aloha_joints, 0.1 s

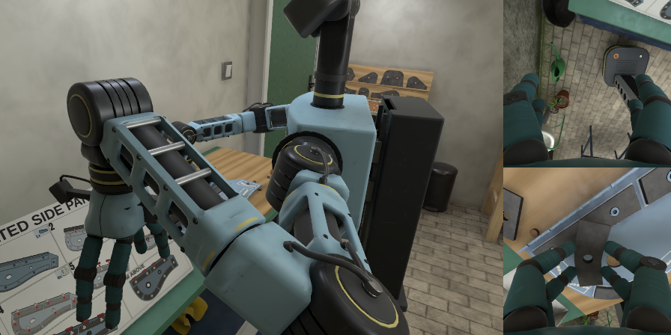R joints 65 47 -75 105 -108 90 12, 455 -184 901, 0 0 -100, -73 -68 0, 32, tips 19 -20 131, 19 28 131, -19 26 131, -19 -21 131. L joints 104 107 -73 130 -73 115 -63, 272 410 1123, 0 0 -100, 0 -100 0, 112, tips 19 66 131, 19 -66 131, -19 -66 131, -19 66 131. Torso joints 724. Base. Camera 42 748 1444, 20 -90 -38, -97 -23 5
[1.817, 1.869, -1.282, 2.274, -1.270, 2.013, -1.108, 1.00, 0.019, 0.066, 0.131, 0.019, -0.066, 0.131, -0.019, -0.066, 0.131, -0.019, 0.066, 0.131, 1.126, 0.828, -1.314, 1.835, -1.877, 1.573, 0.217, 0.29, 0.019, -0.020, 0.131, 0.019, 0.028, 0.131, -0.019, 0.026, 0.131, -0.019, -0.021, 0.131, 0.724, 0.000, 0.000, 0.000]

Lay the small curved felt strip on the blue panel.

[1.817, 1.869, -1.282, 2.273, -1.270, 2.013, -1.109, 1.00, 0.019, 0.066, 0.131, 0.019, -0.066, 0.131, -0.019, -0.066, 0.131, -0.019, 0.066, 0.131, 1.136, 0.786, -1.336, 1.851, -1.884, 1.580, 0.098, 0.16, 0.019, -0.013, 0.129, 0.019, 0.016, 0.128, -0.019, 0.013, 0.127, -0.019, -0.009, 0.127, 0.724, 0.000, 0.000, 0.000]
